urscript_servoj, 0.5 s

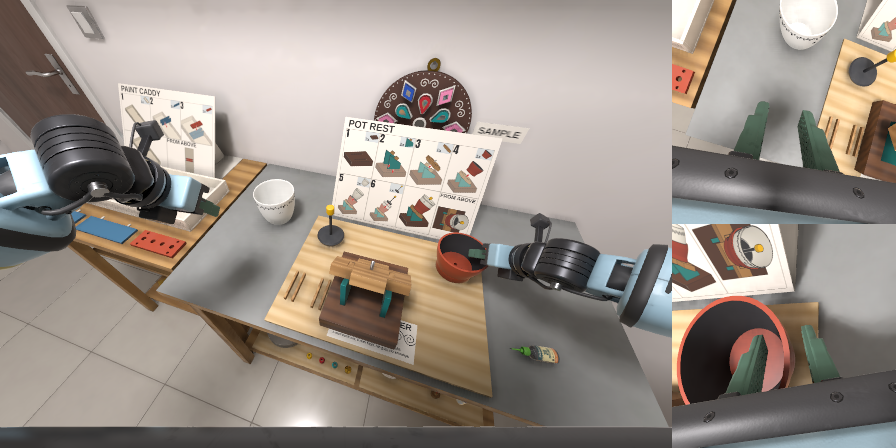R joints 91 70 -95 108 -142 37 72, 552 -368 830, 65 10 -76, -6 -98 -18, 36. L joints 93 58 -60 122 -118 84 48, 527 254 1015, 52 -10 -85, -19 -98 0, 31. Torso joints 433. Base. Head 0 47. Camera 179 0 1343, 68 0 -73, 0 -100 0
servoj([1.5936, 1.2161, -1.6569, 1.8778, -2.4706, 0.6522, 1.2484]) # right
rq_move(171) # right
servoj([1.6181, 1.0056, -1.0546, 2.1284, -2.0532, 1.4709, 0.8367]) # left
rq_move(182) # left
set_torso([0.433])
set_base([0.000, 0.000, 0.0000])
set_head([0.0000, 0.8186])

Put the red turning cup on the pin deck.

servoj([1.5869, 1.2044, -1.6550, 1.8627, -2.4758, 0.6476, 1.2509]) # right
rq_move(254) # right
set_base([0.000, 0.000, -0.0001])
